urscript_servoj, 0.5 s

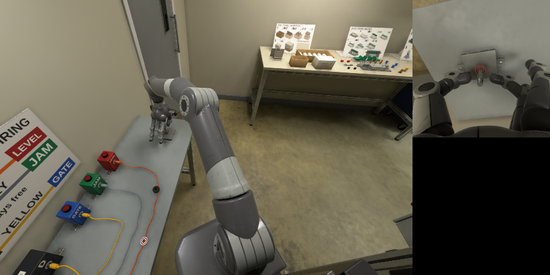R joints 6 57 23 59 -44 81 -143, 771 66 60, 0 0 -100, -71 70 0, 36, tips 0 -32 159, 30 100 173, 0 27 161, -30 108 170. Torso joints 741. Base. Camera 13 125 750, 63 -27 -73, -40 -92 0
servoj([0.1003, 0.9885, 0.3986, 1.0268, -0.7613, 1.4087, -2.4973])
rq_move(196)
set_thumb([0.000, -0.032, 0.159])
set_index([0.030, 0.100, 0.173])
set_middle([0.000, 0.027, 0.161])
set_ring([-0.030, 0.108, 0.170])
set_torso([0.741])
set_base([0.000, 0.000, 0.0000])

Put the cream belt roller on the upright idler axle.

servoj([0.0921, 0.7828, 0.4270, 1.2262, -0.7281, 1.4231, -2.4278])
rq_move(158)
set_thumb([0.000, -0.041, 0.165])
set_index([0.030, 0.124, 0.157])
set_middle([0.000, 0.040, 0.169])
set_ring([-0.030, 0.124, 0.158])
set_base([0.000, 0.000, 0.0001])
